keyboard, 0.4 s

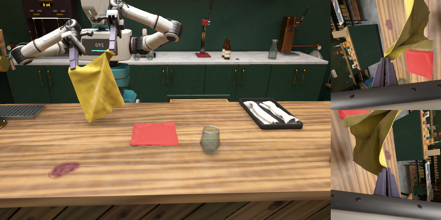R -410 270 1077, 18 61 -77, -26 -73 -63, 2. L -228 182 1062, 3 64 -77, 0 77 64, 2. Base. Camera 1463, 0 40 91, 100 -1 0

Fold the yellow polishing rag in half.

R> a5 r20 s15 i1 q2 j10 x1 L> d7 f17 w3 i1 j1 x1
